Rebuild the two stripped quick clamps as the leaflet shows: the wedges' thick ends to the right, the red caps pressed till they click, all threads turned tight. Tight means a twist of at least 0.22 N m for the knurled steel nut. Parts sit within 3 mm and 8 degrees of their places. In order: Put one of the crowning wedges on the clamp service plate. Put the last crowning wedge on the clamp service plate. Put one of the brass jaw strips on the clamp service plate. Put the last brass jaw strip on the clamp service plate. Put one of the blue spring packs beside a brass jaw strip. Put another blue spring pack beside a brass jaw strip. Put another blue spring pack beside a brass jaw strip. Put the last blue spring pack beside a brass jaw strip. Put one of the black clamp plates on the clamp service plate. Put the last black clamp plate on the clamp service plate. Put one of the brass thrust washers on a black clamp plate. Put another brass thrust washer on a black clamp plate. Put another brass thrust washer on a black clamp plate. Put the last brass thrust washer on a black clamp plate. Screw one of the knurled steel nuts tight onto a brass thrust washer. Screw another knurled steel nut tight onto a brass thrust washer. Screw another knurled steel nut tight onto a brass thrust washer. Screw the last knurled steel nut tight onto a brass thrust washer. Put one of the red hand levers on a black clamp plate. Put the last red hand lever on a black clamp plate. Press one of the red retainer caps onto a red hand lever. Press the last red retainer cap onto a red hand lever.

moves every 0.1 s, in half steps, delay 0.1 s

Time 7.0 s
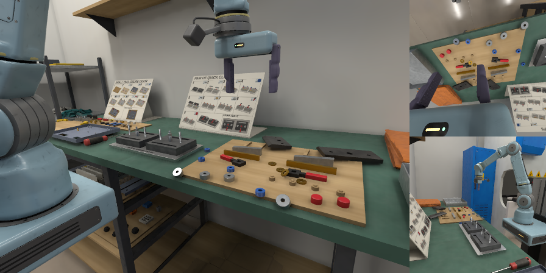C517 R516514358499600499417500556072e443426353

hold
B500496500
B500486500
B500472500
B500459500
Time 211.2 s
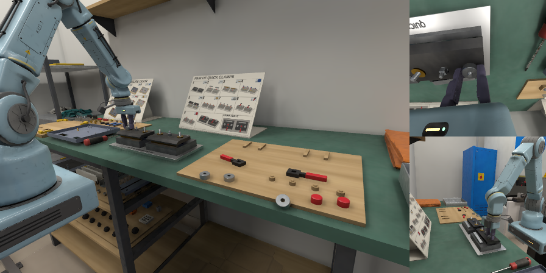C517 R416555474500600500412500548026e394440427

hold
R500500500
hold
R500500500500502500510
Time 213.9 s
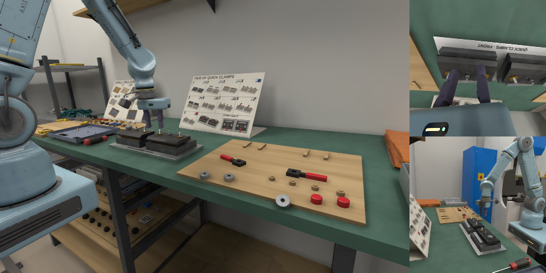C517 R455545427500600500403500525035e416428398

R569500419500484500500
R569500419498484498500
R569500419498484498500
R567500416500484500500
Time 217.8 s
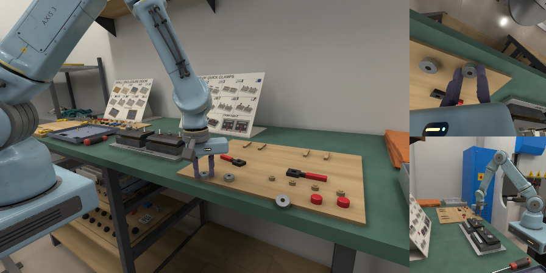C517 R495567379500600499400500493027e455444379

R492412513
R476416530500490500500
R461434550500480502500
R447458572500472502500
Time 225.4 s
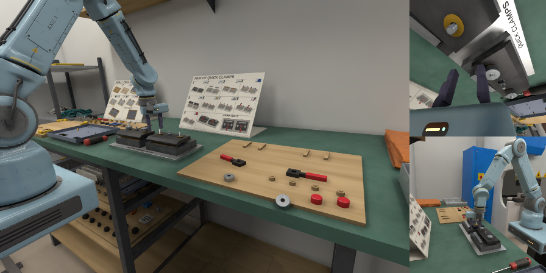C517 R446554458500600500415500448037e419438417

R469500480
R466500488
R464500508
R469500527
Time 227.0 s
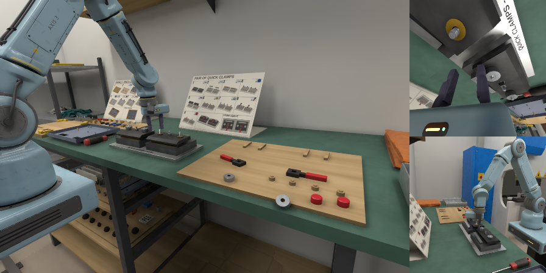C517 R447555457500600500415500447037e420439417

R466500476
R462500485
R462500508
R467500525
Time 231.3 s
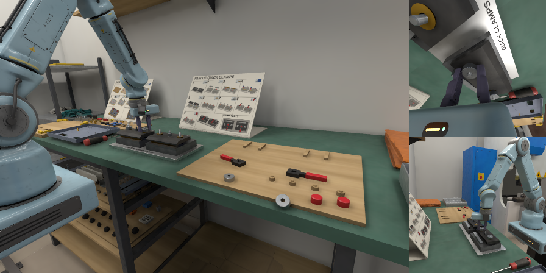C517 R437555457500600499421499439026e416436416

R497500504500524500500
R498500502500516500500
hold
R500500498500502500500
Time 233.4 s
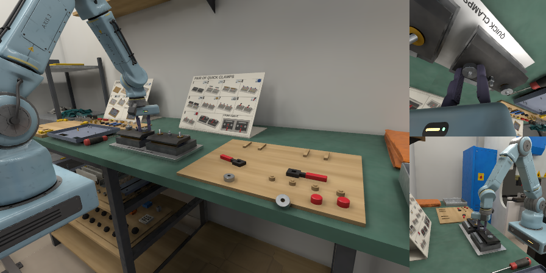C517 R436555458500600500404500471025e412437418

R498500502498520500500
R498500500
R498500500500504500500
hold
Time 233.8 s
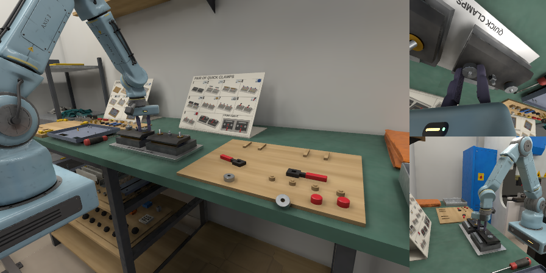C517 R436555458500600499402500482025e411437419

hold
R498500500500502500510
hold
hold
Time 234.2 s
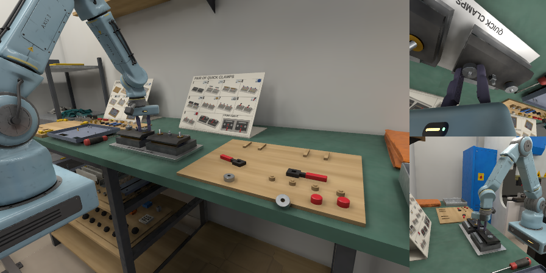C517 R436555458500600499402500483029e411437419

hold
hold
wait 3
R498484500
R501468496
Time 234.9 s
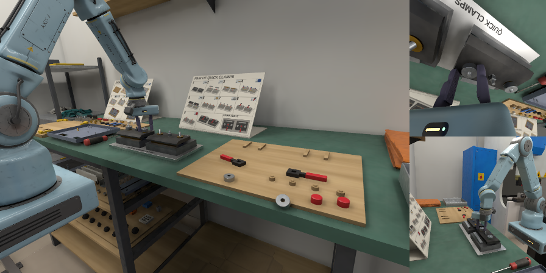C517 R436555458500600500401500483035e411437419

R514456480
R533454463
R553468442500502502500
R565490428
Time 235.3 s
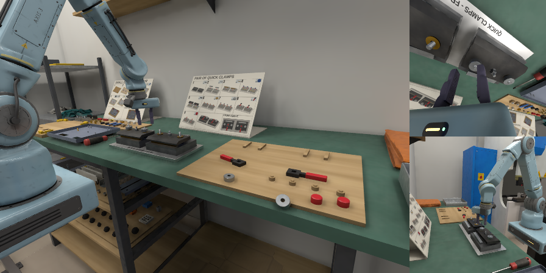C517 R439546454500600500401500483035e410432411

R571500421500502500500
R571500421500502498500
R571500421500504498500
R573500419
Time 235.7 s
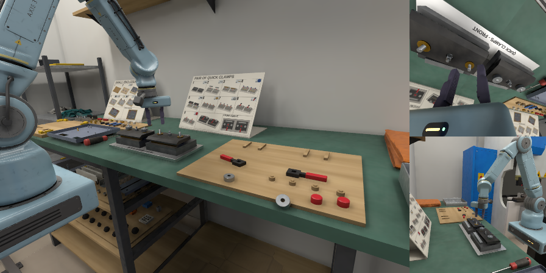C517 R454545438500600500401500485035e417430402

R571500421500502500500
R571500421500502500500
R571500419e533506475
R571500419498502500500e534506478
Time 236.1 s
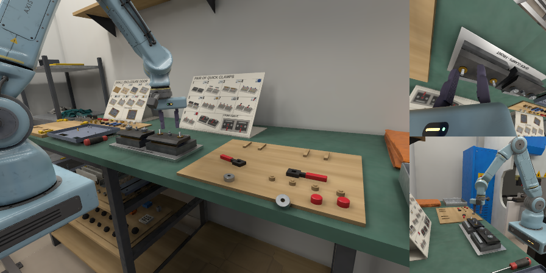C517 R469545421499600500401499487035e425430395

R571500421498504498500
R570500423
R571500421500502500500
R571500421500502500500
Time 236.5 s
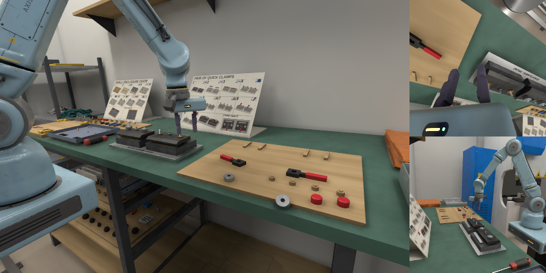C517 R484545403500600500401500489035e433432389

R573500419
R570502423500502500500
R568514422500504500500
R563530428
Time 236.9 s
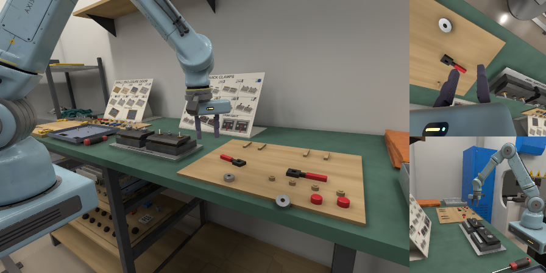C517 R500545386499600500400499490035e443436381

R545554449
R527574472
R510568490
R502548498
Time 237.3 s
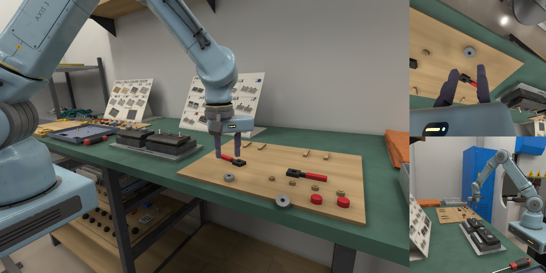C517 R510556374499600500400499492035e455444376

R500522500
hold
hold
hold
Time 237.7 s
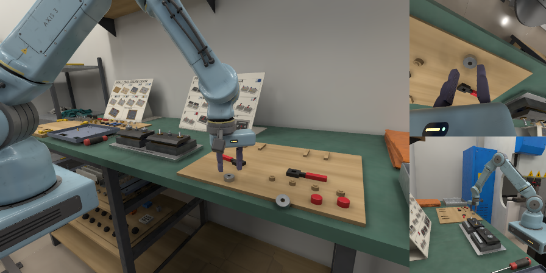C517 R510563374500600500400500491035e459447376

R498508498498502498500
R498516498498504498500
R498520498
R500520500
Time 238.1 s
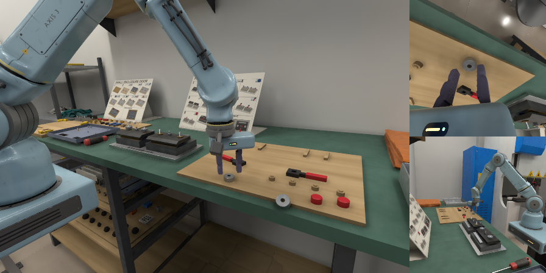C517 R510565374501600500400501493035e460448377

R500518500
R500516500
R500510498
R502504500
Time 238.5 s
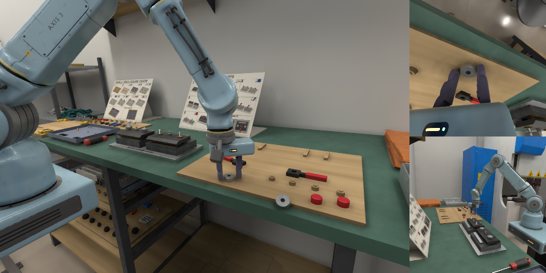C517 R510569374501600500400500493035e462450377

hold
hold
R500500500500500500487
hold
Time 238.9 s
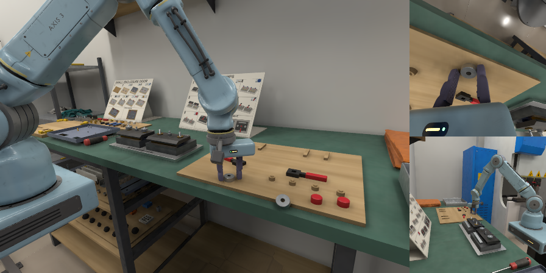C517 R510569374501600500400501493035e462451377

hold
hold
hold
R500500500500500500493
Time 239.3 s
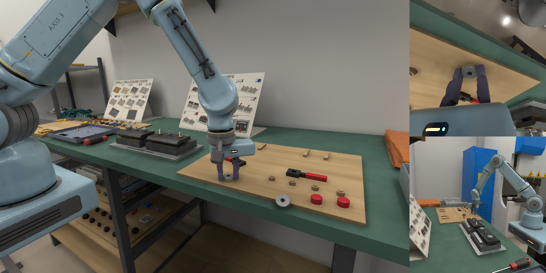C517 R510569374501600500400501493027e463451377

R500500500500500500504
hold
hold
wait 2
R500482500e489490506
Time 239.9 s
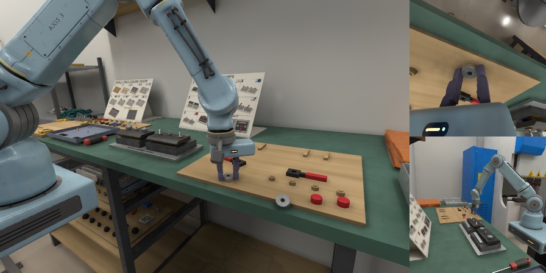C517 R510569374501600500400501493027e462451377

R500460500e477478506
R497434504e461464503
R492418509500498500500e449456503
R481418525500492502500
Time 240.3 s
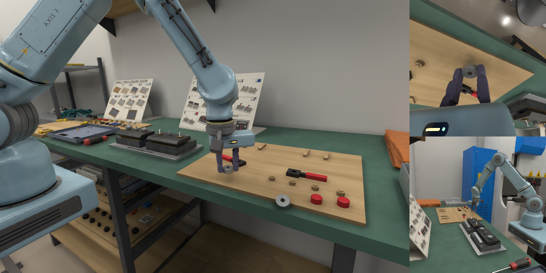C517 R510561374501600500400501493027e458446378

R469432541500484502500
R455456561500474500500
R445476572500468500500
R438488579500466502500
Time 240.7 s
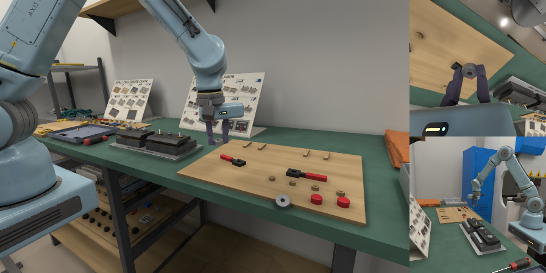C517 R504546382501600500402501482027e445437380

R437494582500466502500
R435496584500466500500
R434496586500466500500
R435496584500466500500
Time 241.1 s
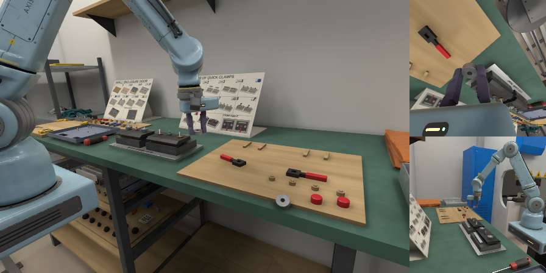C517 R490544400500600499410500457027e437433385

R434496586500466500500
R437496584500466500500
R437494584500466502500
R435496584500466502500
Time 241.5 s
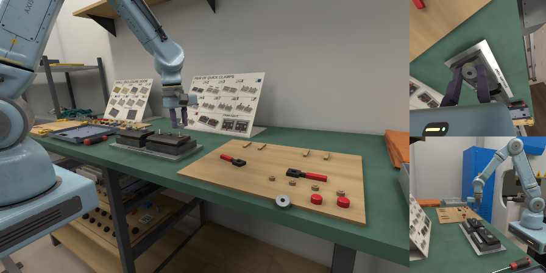C517 R476543419501600499424500435027e429431391

R435496584500466500500
R437496580500466500500
R443498573500468500500e480502533
R459506552500478500500e487506528
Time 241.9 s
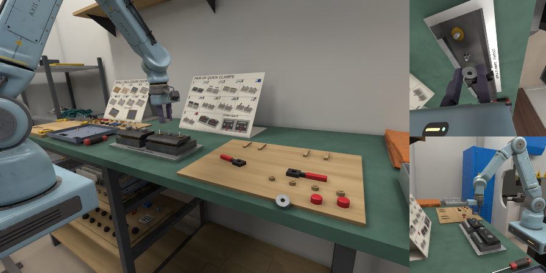C517 R462542437501600499443499418026e424431397

R476510532502488500500e497506520
R491508515
hold
hold
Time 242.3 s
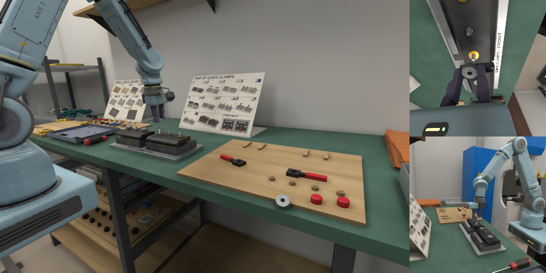C517 R456544445501600499453500412026e423432402

hold
R498510498
R497522495500502502500
R497526495
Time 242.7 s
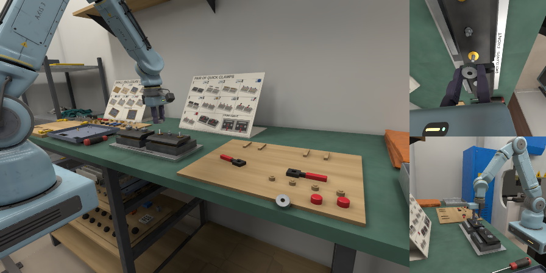C517 R456546444500600500453500412026e423432402

R498524498
R498520498
R500516498500502500500
R500514500500506500500
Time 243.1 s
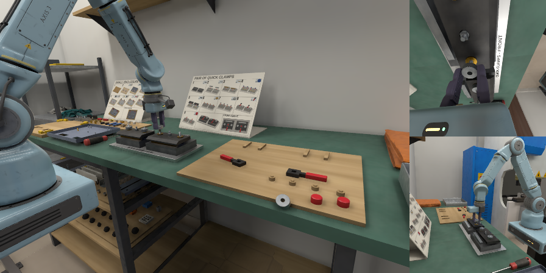C517 R455551444500600500452499412026e426434404

R498512500500512500500
R498512502500522500500
R498510502500530500500
R498508502500538500500
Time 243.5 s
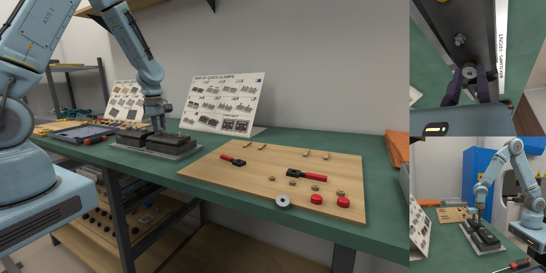C517 R455553444500600500441500419026e426435406

R497504504500544500500
R495502503500544500500
R495502503500538500500
R498502502500524500500
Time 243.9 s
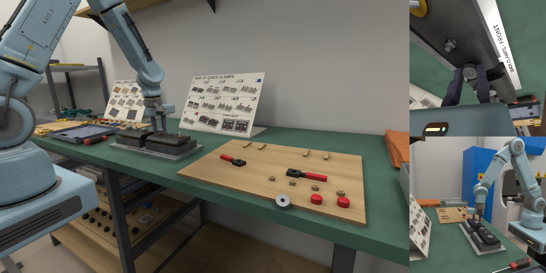C517 R455554445500600500419500441025e424436409

hold
hold
R493502515500500500512
R493500529
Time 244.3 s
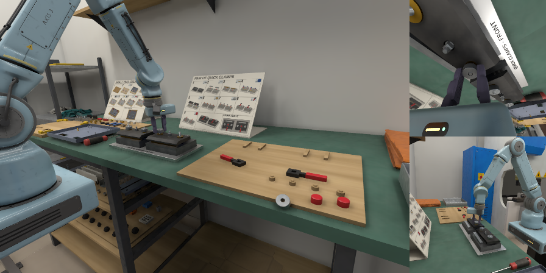C517 R454554445500600500415500447025e423436410

R504500535500498500500
R523500530
R535500522
R537500508
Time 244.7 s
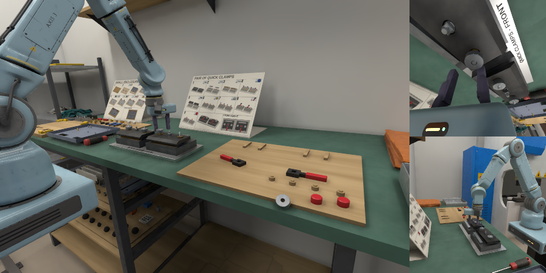C517 R455554452499600500415499447037e423438413

R534500492
R531500475
R525500462
R513500460
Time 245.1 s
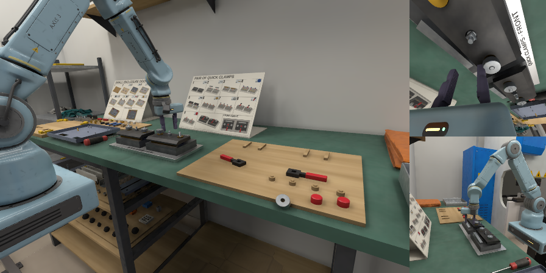C517 R462554450500600500415500447037e427439413

R496500465
R480500472
R469500480
R468500488
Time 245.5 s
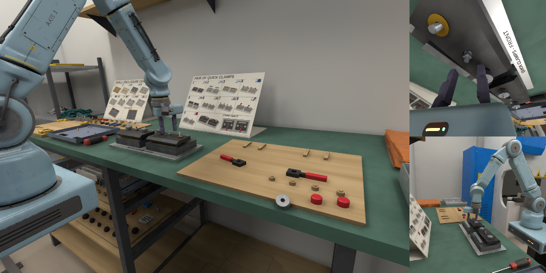C517 R461554443500600500415500447037e428437409

R466500506
R471500525
R477500539
R487500540
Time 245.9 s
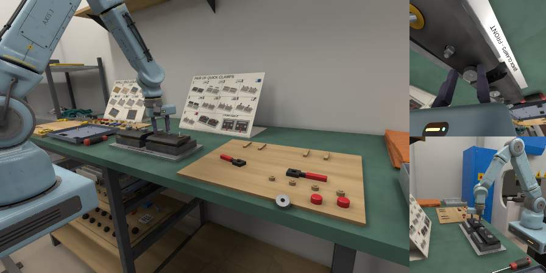C517 R454554445499600499415499447037e424436409

R504500535
R523500528
R535500520
R537500510
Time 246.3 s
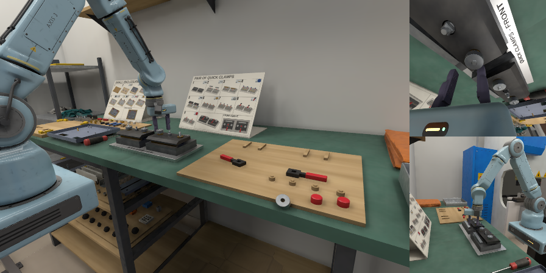C517 R455554452499600500415499447037e424438413

R534500492
R531500475
R525500462e506496487
R515500460
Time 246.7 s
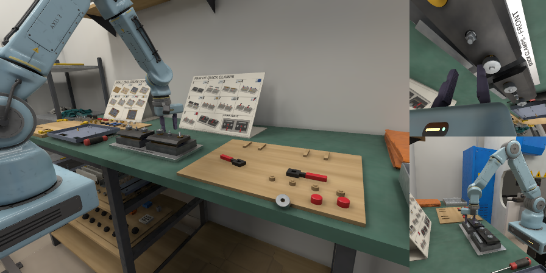C517 R462554450500600501415500447037e428439413

R494500464
R481500470
R471500481
R469500491
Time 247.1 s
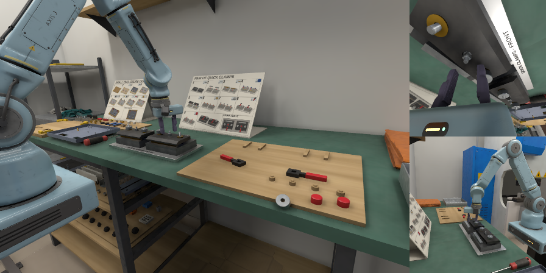C517 R461555443500600500415500447037e427437410

R466500506
R469500525
R477500539
R487500540
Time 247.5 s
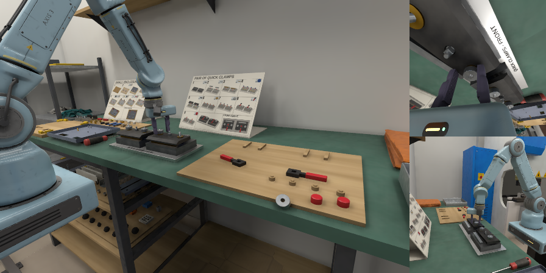C517 R454555445500600499415499447037e424436410

R504500533
R523500530
R535500522
R539500511
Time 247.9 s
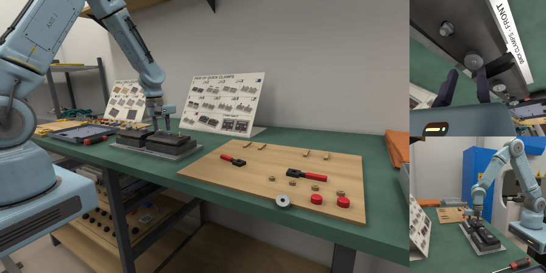C517 R455555452499600500415499447037e423438414

R534500492
R533500475
R532500459
R526500456
